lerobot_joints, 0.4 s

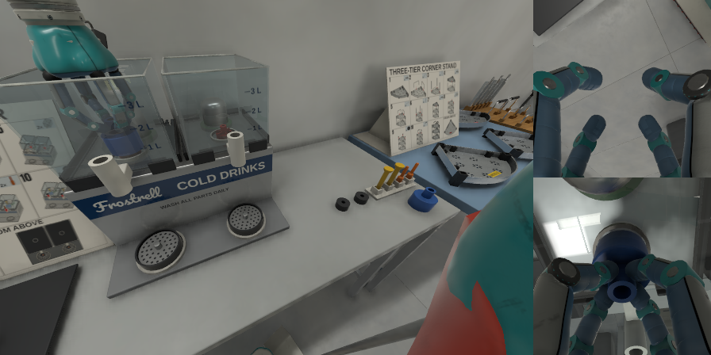R joints 89 19 -80 62 92 -83 -142, 528 -28 981, 1 0 -100, -93 -37 -1, 13, tips 0 -13 122, 13 0 122, 0 14 122, -14 0 122. L joints 93 105 -121 135 -99 57 -45, 272 428 943, 1 0 -100, 0 -100 0, 45, tips 0 30 123, 29 0 123, 0 -29 123, -29 0 123. Torso joints 501. Base. Head -38 40. Camera 143 -52 1104, 60 -47 -64, -62 -79 0
{"right_j1.pos": 89.2, "right_j2.pos": 19.4, "right_j3.pos": -80.3, "right_j4.pos": 62.2, "right_j5.pos": 92.4, "right_j6.pos": -82.7, "right_j7.pos": -141.6, "right_grip.pos": 11, "right_thumb_x.pos": 0.0, "right_thumb_y.pos": -13.1, "right_thumb_z.pos": 121.6, "right_index_x.pos": 12.8, "right_index_y.pos": 0.0, "right_index_z.pos": 121.8, "right_middle_x.pos": 0.0, "right_middle_y.pos": 13.7, "right_middle_z.pos": 122.2, "right_ring_x.pos": -14.0, "right_ring_y.pos": 0.0, "right_ring_z.pos": 121.8, "left_j1.pos": 92.6, "left_j2.pos": 105.2, "left_j3.pos": -120.9, "left_j4.pos": 135.0, "left_j5.pos": -99.0, "left_j6.pos": 56.8, "left_j7.pos": -44.6, "left_grip.pos": 36, "left_thumb_x.pos": 0.0, "left_thumb_y.pos": 29.6, "left_thumb_z.pos": 123.2, "left_index_x.pos": 29.1, "left_index_y.pos": 0.0, "left_index_z.pos": 122.9, "left_middle_x.pos": 0.0, "left_middle_y.pos": -29.1, "left_middle_z.pos": 122.9, "left_ring_x.pos": -29.1, "left_ring_y.pos": 0.0, "left_ring_z.pos": 122.9, "t1.pos": 500.5, "forward.pos": 0.0, "left.pos": 0.0, "turn_left.pos": 0.0, "pan.pos": -38.1, "tilt.pos": 39.9}

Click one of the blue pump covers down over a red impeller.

{"right_j1.pos": 88.7, "right_j2.pos": 19.2, "right_j3.pos": -80.4, "right_j4.pos": 62.3, "right_j5.pos": 92.1, "right_j6.pos": -82.4, "right_j7.pos": -141.5, "right_grip.pos": 0, "right_thumb_x.pos": 0.0, "right_thumb_y.pos": 4.0, "right_thumb_z.pos": 111.4, "right_index_x.pos": -11.2, "right_index_y.pos": 0.0, "right_index_z.pos": 105.8, "right_middle_x.pos": 0.0, "right_middle_y.pos": -12.3, "right_middle_z.pos": 104.2, "right_ring_x.pos": 10.0, "right_ring_y.pos": 0.0, "right_ring_z.pos": 105.8, "left_j1.pos": 92.6, "left_j2.pos": 105.2, "left_j3.pos": -120.9, "left_j4.pos": 135.0, "left_j5.pos": -99.0, "left_j6.pos": 56.8, "left_j7.pos": -44.6, "left_grip.pos": 37, "left_thumb_x.pos": 0.0, "left_thumb_y.pos": 29.5, "left_thumb_z.pos": 123.2, "left_index_x.pos": 29.7, "left_index_y.pos": 0.0, "left_index_z.pos": 122.6, "left_middle_x.pos": 0.0, "left_middle_y.pos": -29.6, "left_middle_z.pos": 122.6, "left_ring_x.pos": -29.6, "left_ring_y.pos": 0.0, "left_ring_z.pos": 122.6, "t1.pos": 500.5, "forward.pos": 0.2, "left.pos": 0.0, "turn_left.pos": 0.0, "pan.pos": -38.1, "tilt.pos": 40.0}
